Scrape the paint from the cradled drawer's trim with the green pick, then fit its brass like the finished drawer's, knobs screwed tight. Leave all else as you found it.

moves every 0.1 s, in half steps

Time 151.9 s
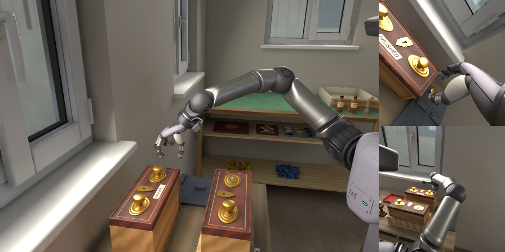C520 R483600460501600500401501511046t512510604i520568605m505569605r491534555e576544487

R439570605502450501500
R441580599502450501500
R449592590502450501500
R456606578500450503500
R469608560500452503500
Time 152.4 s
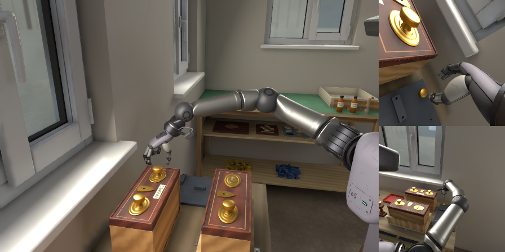C520 R472618479501600499403501476046t512510604i520568605m505569605r491534555e568563495

R481602539500458503500
R491580521502468501500
R498550509502480501500
hold
hold
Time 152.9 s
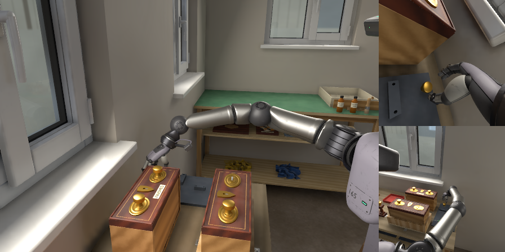C520 R470631483500600500409500459046t512510604i520568605m505569605r491534555e564576495

hold
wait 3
R503496497
R503494497
hold
R503496497
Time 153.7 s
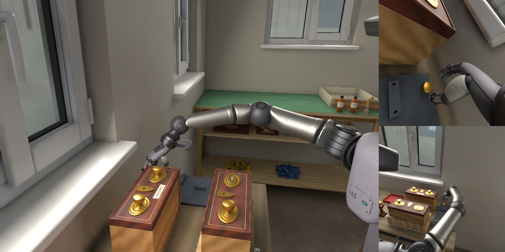C520 R470631482500600500409500459046t512510604i520568605m505569605r491534555e564576495

hold
hold
R503512497
R501526496
R501544498
R500552497t500505500i500496500m500496500
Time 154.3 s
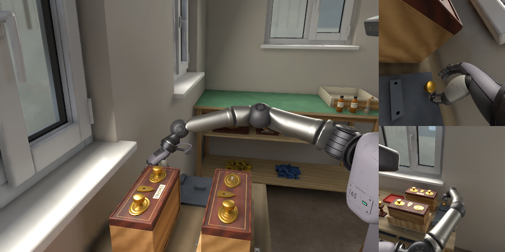C520 R470635482500600500409500459046t512510604i520568605m505569605r491534555e563577495

R501548498t500506500i500495500m500495500e494532501
R501538498502500501500i500495500
R503524500t500504500i500495500m500495500
Rt500503500i500495500m500495500
Rt500503500i500495500m500495500
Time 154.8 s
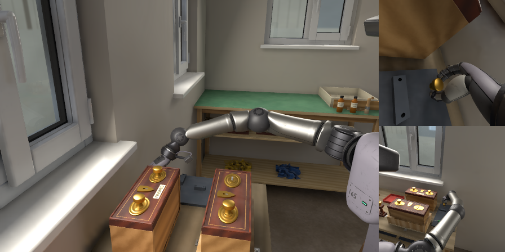C520 R470642482500600500409500459032t512517604i520561605m505561605r491534555e563582495

Rt500504500i500495500m500495500
R501498498i500495500m500495500
Rt500504500i500495500m500495500
Rt500501500i500499500m500499500
Rt501507499i499497499m500498499
Rt501514497i499494498m500495498r500500497
Rt502517496i499492498m499492497
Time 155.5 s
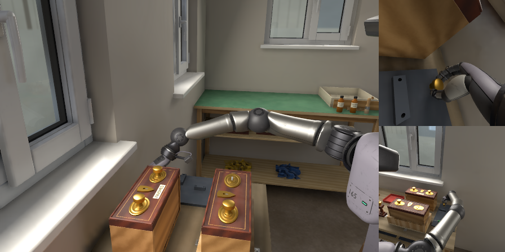C520 R470642482500600500409500459024t513520604i520556605m505557605r491534554e563582495

R501484498500498500500t501513496i499494498m500494497
R503458497500496500500t501512497i499493498m500493498r500500498
R507424495500488500500r500500498
R516394487500474500500r500500498
R529378477500462500500r500500498
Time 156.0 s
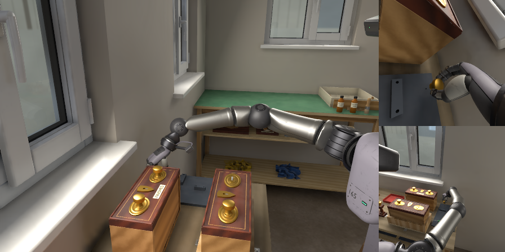C520 R471630481500600500413500451024t513520604i520556605m506557605r491534550e564578495

R545374465500454500500t501514496i499492498m499492497r500501498
R561380452500452500500t501516496r500501498
R575388440500450500500t501517496i499491498m499491497r500501498
R586400431500450500500
R594410424500450500500r500501499
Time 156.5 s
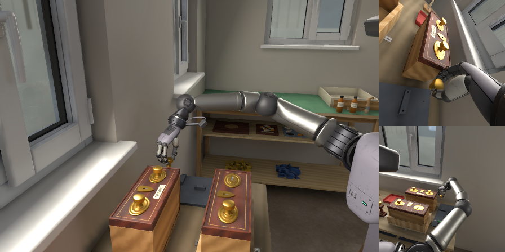C520 R484608471499600500434500425023t512520604i521555605m505557605r491535548e570568500

R599422421500450500500e537480531
R604432418500448500500
R607442415500448500500
R610448412498448499500
R611456410500450497500
